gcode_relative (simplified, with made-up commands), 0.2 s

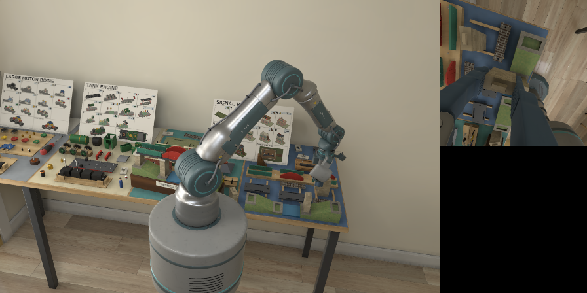R 182 -552 151, 1 1 -100, -92 39 0, 47. Base. Camera -990 198 1102, 83 -22 -52, -23 -97 5

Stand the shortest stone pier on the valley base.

G91 G1 X-35.7 Y-26.9 Z-8.2 A-0.1 B-0.1 C0.6 S36.9
